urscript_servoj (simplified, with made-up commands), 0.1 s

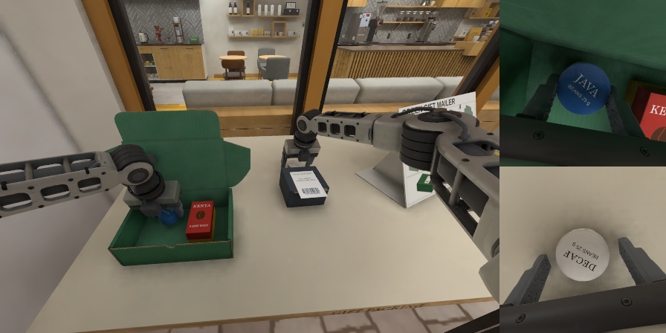R joints 87 40 -106 54 92 -61 29, 616 -370 24, 25 -6 -97, -23 -97 0, 85. L joints 89 27 -102 92 76 -69 55, 512 82 41, 25 -6 -97, -23 -97 0, 56. Torso joints 343. Base. Head -18 37. Camera 123 -27 451, 76 -25 -60, -31 -95 0
right: servoj([1.5245, 0.7042, -1.8519, 0.9440, 1.6021, -1.0719, 0.5040])
right: rq_move(59)
left: servoj([1.5469, 0.4738, -1.7792, 1.6037, 1.3243, -1.1995, 0.9621])
left: rq_move(124)
set_torso([0.343])
set_base([0.000, 0.000, 0.0000])
set_head([-0.3145, 0.6416])

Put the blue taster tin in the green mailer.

right: servoj([1.5139, 0.7013, -1.8525, 0.9391, 1.5993, -1.0581, 0.5048])
left: servoj([1.5123, 0.4645, -1.8010, 1.5845, 1.2915, -1.1610, 0.9693])
left: rq_move(138)
set_torso([0.349])
set_base([0.000, 0.000, -0.0001])
set_head([-0.3135, 0.6417])
